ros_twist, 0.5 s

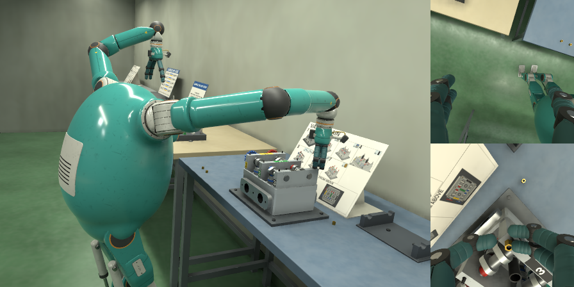R 501 -470 1033, 0 0 -100, -82 -57 0, 15, tips 0 -16 129, 12 15 131, -12 19 132. L 337 429 1256, 0 0 -100, 0 -100 0, 126, tips 0 75 145, 12 -74 147, -12 -74 147. Base. Camera -558 -1203 1400, 61 76 -24, 79 -61 7

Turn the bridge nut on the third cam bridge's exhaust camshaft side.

right_twist: {linear: {x: -0.047, y: 0.021, z: -0.001}, angular: {x: 0.00, y: 0.00, z: 0.00}}
right_gripper: {position: 0.014}
right_thumb: {thumb_x: 0.000, thumb_y: -0.002, thumb_z: 0.000}
right_index: {index_x: 0.000, index_y: 0.000, index_z: 0.000}
right_middle: {middle_x: 0.000, middle_y: -0.002, middle_z: -0.002}
left_twist: {linear: {x: 0.000, y: 0.000, z: 0.000}, angular: {x: 0.00, y: 0.00, z: 0.00}}
left_gripper: {position: 0.126}
left_thumb: {thumb_x: 0.000, thumb_y: 0.000, thumb_z: 0.000}
left_index: {index_x: 0.000, index_y: 0.000, index_z: 0.000}
left_middle: {middle_x: 0.000, middle_y: 0.000, middle_z: 0.000}
cmd_vel: {linear: {x: 0.001, y: 0.000}, angular: {z: 0.001}}
